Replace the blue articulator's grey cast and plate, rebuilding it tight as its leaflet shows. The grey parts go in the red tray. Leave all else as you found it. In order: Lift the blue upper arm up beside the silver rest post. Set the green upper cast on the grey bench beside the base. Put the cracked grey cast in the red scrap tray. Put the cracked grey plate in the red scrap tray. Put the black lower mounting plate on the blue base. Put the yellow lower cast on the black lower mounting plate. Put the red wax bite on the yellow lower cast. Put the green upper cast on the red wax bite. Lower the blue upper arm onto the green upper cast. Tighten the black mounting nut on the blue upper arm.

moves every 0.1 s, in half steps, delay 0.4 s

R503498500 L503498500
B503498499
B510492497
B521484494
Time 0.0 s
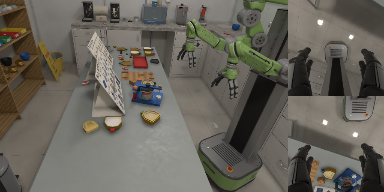C533 R587633581500600500545500411126t518426647i518574647m482574647r482426647e659597577 L628640494500600500455500589126t518574647i518426647m482426647r482574647e702599489

B531476491
B540469488
B546463486
B550459484
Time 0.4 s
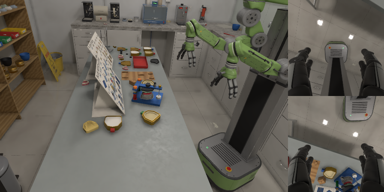C533 R583631584499600500544500410126t518426647i518574647m482574647r482426647e654597578 L623639496499600500456499590126t518574647i518426647m482426647r482574647e696599490

B552458484
B551460484
B548462486
B543466487
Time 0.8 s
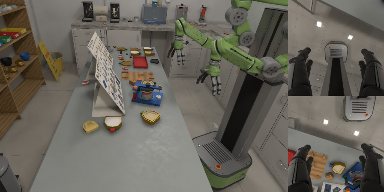C533 R558633595500600500540500408126t518426647i518574647m482574647r482426647e633597585 L595640506500600500460500592126t518574647i518426647m482426647r482574647e672599495

B536472489
L506498497 B526479491
B516487495
hold
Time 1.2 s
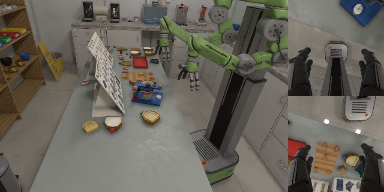C533 R537633606501600500536499407126t518426647i518574647m482574647r482426647e610597594 L569640516501600500463500593126t518574647i518426647m482426647r482574647e645599503

hold
hold
R503498497
hold
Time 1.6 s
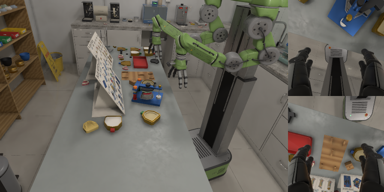C533 R530633610501600500535499406126t518426647i518574647m482574647r482426647e602597598 L561640519501600500465500594126t518574647i518426647m482426647r482574647e635599506

hold
hold
hold
hold
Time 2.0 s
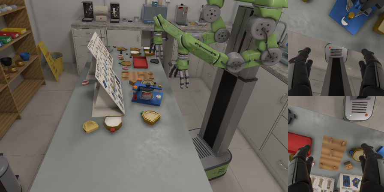C533 R531632609500600500535500406126t518426647i518574647m482574647r482426647e602597598 L563640518500600500465500594126t518574647i518426647m482426647r482574647e635599506

hold
R499500493500504500500t500501500i500499500m500499500r500501500 L499498499500494500500t500499500i500501500m500501500r500499500
R491504487500510500500t500507500i500494500m500494500r500506500 L492496500500486500500t500493500i500507500m500507500r500493500
R483510478500518500500t500512500i500488500m500488500r500512500 L484496501500476500500t500488500i500512500m500512500r500488500
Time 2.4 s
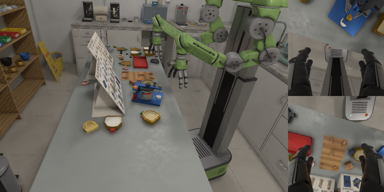C533 R531633610500600500535500406126t518426647i518574647m482574647r482426647e602597598 L562640519500600500465500594126t518574647i518426647m482426647r482574647e635599506

R478514469500526500500t500511500i500489500m500489500r500511500 L480494502500470500500t500489500i500511500m500511500r500489500
R472516460500532500500t500509499i500489499m500489499r500511499 L477492502500464500500t500491500i500511500m500511500r500489500
R471516456501536501500t500506500i500491500m500491500r500509500 L477490502500460500500t500494500i500511500m500511500r500489500
R470518454500538503500t500505500i500496500m500496500r500504500 L476490503501458501500t500495500i500511500m500511500r500489500
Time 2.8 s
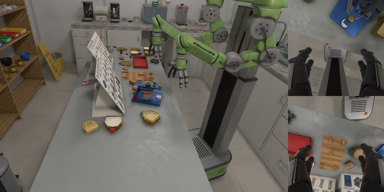C533 R529634607501600500529500404118t518433647i518567647m482567647r482433647e600599597 L561639519500600500456500590118t518567647i518433647m482433647r482567647e633599506

R469518453499538501500t500505500i500496500m500496500r500504500 L476490503500460503500t500495500i500511500m500511500r500489500
R467518454499536501500t500502501i500488500m500488500r500512500e469512490 L476490503499460501500t500493500i500511500m500511500r500489500e474494504
R468518456499536501500t500497500i500499500m500499500r500501500e471508488 L476492503500460500500t500492500i500511500m500511500r500489500e473488503
R470518454500538503500t500501500i500501500m500501500r500499500e472508487 L474492501500460500500t500492500i500512500m500512500r500488500e473484503
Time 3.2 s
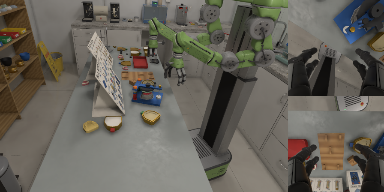C533 R522638598500600500501500400096t518444647i518556647m482556647r482444647e594603596 L554638519500600500431500572092t518556647i518448647m482448647r482552647e627599507

R470518454500536503500e471510486 L476490500501460501500t500492500i500510500m500510500r500490500e473486503
R471516459500534503500e484504491 L476490500501460501500t500491500i500505500m500505500r500495500e476488503
R475514463499530501500e475506487 L477492502501460501500t500491500i500503500m500503500r500497500e476484503
R482508473499524501500e483504493 L476490503499460501500t500495500e474484504
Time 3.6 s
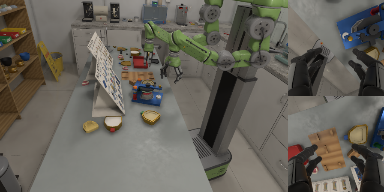C533 R515642589501600500477500403092t518444647i518552647m482552647r482448647e588604594 L549637520501600500415501552073t518548647i518459647m482459647r482541647e622597508

R490506482500514500500 L476490503499460501500t500494499i500513498m500513498r500487498e471490504
R496500493501506501500 L476490503500460500500t500498500i500501500m500501500r500499500e473488503
L474490501501460501500t500494499i500505499m500505499r500495499e473488503
R504498499499500501500 L474490501501458501500t500498500i500495500m500495500r500505500
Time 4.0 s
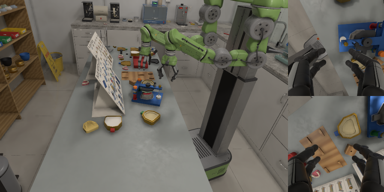C533 R510645582500600500457500410091t518446647i518553647m482553647r482447647e583605591 L544635520500600500403500525057t518538647i518465647m482465647r482535647e617594508

L477492502500458500500t500499500i500496500m500496500r500504500
L476492500499460501500
L476492500500460503500e476490503
L476490503501460501500
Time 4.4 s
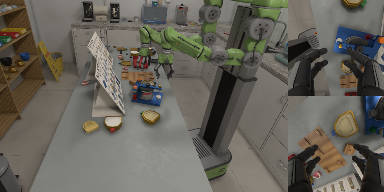C533 R509646581500600500455500411091t518446647i518553647m482553647r482447647e582605591 L537633521501600500400501492048t518533646i518469646m482469646r482531646e611592509

L474490501501460501500
R503498500 L476494500500460500500
L476492500499460501500
L476492500499460501500
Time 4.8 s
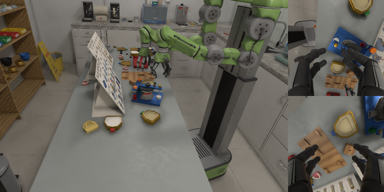C533 R509646581500600500455500411091t518446647i518553647m482553647r482447647e582605591 L532631521501600500407501464052t518534647i518466646m482466646r482534646e606590510

L476494503501460501500
L476494503501460501500
L476494500501460501500
L476496500500458503500
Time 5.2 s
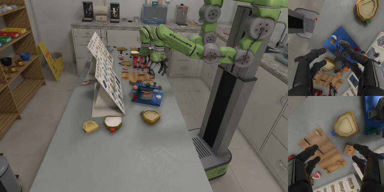C533 R509645581500600500455500411091t518446647i518553647m482553647r482447647e582605591 L526630522501600500421500439052t518534647i518466646m482466646r482534646e600589511

L477498502500458500500
L477500502500460500500
L476500500501460501500
L477506502500462503500
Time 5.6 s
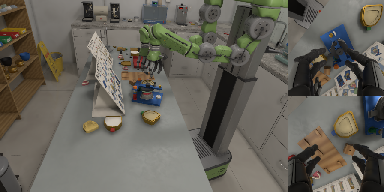C533 R509645581500600500455500411091t518446647i518553647m482553647r482447647e582605591 L520630522500600500442500418052t518534647i518466646m482466646r482534646e594589511

L479510500500466503500
L487518501500476500500
L494522500500484500500
L499514499
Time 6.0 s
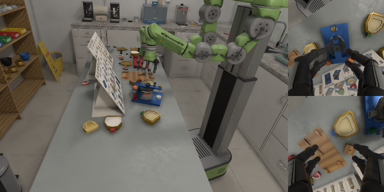C533 R509646581500600500455500411091t518446647i518553647m482553647r482447647e582605591 L515630523500600500465500406052t518534647i518466646m482466646r482534646e589589512

L501504499
hold
hold
hold
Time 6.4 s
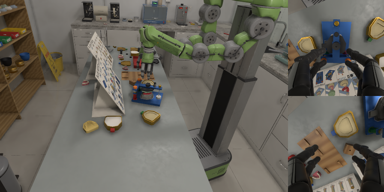C533 R509646581500600500455500411091t518446647i518553647m482553647r482447647e583605591 L513635523501600500477500403052t518534647i518466646m482466646r482534646e587591512

hold
hold
hold
R504496499 L506496497
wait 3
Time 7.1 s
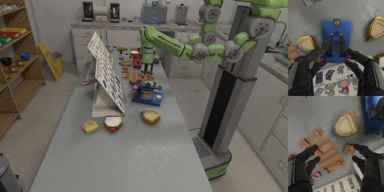C533 R509646581500600500455500411091t518446647i518553647m482553647r482447647e582605591 L513635523500600500477500403052t518534647i518466646m482466646r482534646e587591512

hold
L501508499
L501522499
L501544499501498501500
R503498497 L501560499
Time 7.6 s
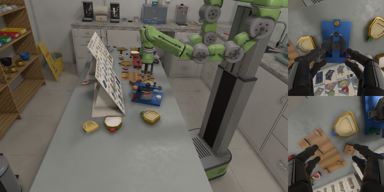C533 R509645581500600500455500411091t518446647i518553647m482553647r482447647e583605591 L513634523500600500477500403052t518534647i518466646m482466646r482534646e587591512

L501566499
L501560499
L504546499
L504530499
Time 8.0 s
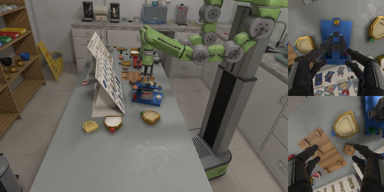C533 R509645581500600500455500411091t518446647i518553647m482553647r482447647e583605591 L513641523500600500477500403052t518534647i518466646m482466646r482534646e588595512

hold
L504504499
hold
hold
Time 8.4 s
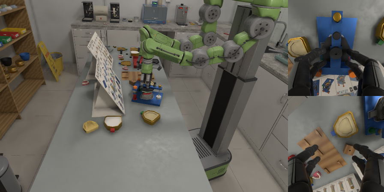C533 R509645581500600500455500411091t518446647i518553647m482553647r482447647e583605591 L513653523500600500478500403052t518534647i518466646m482466646r482534646e589599512

hold
Lt500495500i500505500m500505500r500495500
Lt500489500i500511500m500511500r500489500
Lt500488500m500512500r500488500
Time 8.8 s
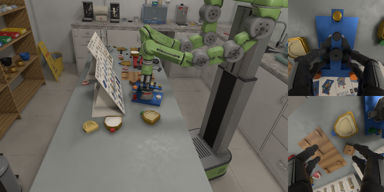C533 R509645581500600500455500411091t518446647i518553647m482553647r482447647e583605591 L513653523500600500478500403052t518534647i518466646m482466646r482534646e589600512

L504504499t500488500i500511500m500512500r500489500
Lt500495499i500507499m500507499r500493499
Lt500486495i500521493m500521492r500480493
Lt500476489i500533484m500534483r500467484
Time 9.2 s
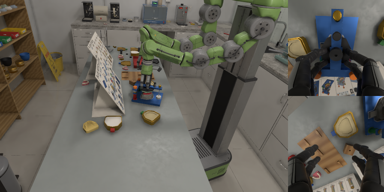C533 R509645581500600500455500411091t518446647i518553647m482553647r482447647e582605591 L513653523500600500478500403036t518526647i518474646m482474646r482526646e589599512

Lt500474487i500536481m500537480r500464480
L504496499i500535482m500536481r500465481
L504482499t500475488r500465482
L503456497
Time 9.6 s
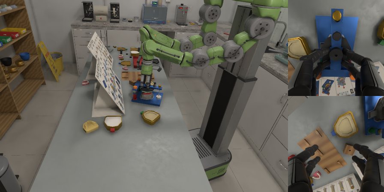C533 R509645581500600500455500411091t518446647i518553647m482553647r482447647e583605591 L513653523500600500478500403026t518521646i518479645m482479646r482521646e589599512

L503426497t500476489
L504406496
L504392496
R505498493 L507392478499498499500
R505496479500498500500 L511406450499494499500
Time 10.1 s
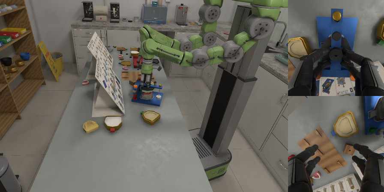C533 R509645581500600500455500411091t518446647i518553647m482553647r482447647e583605591 L513646523500600500478500403025t518520645i518479645m482479645r482520645e589597512

R505492455500494500500 L517426423500492500500
R507486427501492501500 L522442405501490499500
R510484406501490501500 L526454397500490497500
R510480394500488500500 L526462394499490499500
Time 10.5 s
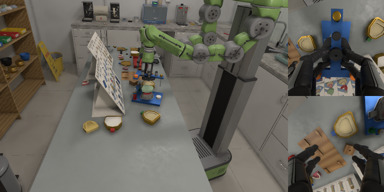C533 R509645580500600500455500411091t518446647i518553647m482553647r482447647e583605590 L513628520500600500479500402025t518520645i518479645m482479645r482520645e587587510

R510480392497486500500 L524468395500488500500
R510480392499486501500 L524472395500488500500
R512484390499486501500 L523472394499488499500
R512486390500486500500 L524474395499490499500
